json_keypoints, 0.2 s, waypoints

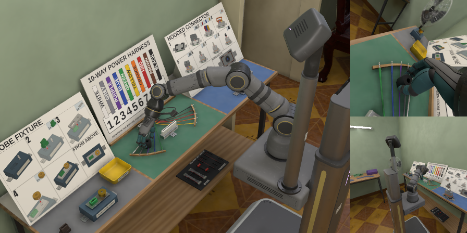R 485 345 22, 0 0 -100, 0 100 0, 26, tips 13 18 105, 18 56 106, 3 57 105. Base. Camera -548 1381 1372, 50 -58 -64, -77 -63 -2
{"arm": {"points": [484.3, 344.9, 142.5, 484.5, 321.3, 22.5, 484.6, 367.8, 22.4], "thumb": [12.8, 17.6, 104.7], "index": [17.7, 56.4, 105.5], "middle": [2.8, 57.0, 105.2]}, "base": [0.0, 0.0, 0.000]}

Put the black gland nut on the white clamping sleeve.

{"arm": {"points": [482.5, 330.0, 173.4, 482.7, 313.6, 53.5, 482.8, 345.4, 53.3], "thumb": [13.9, 35.5, 100.6], "index": [17.0, 44.8, 102.4], "middle": [3.2, 50.4, 103.2]}, "base": [0.0, -0.1, 0.000]}
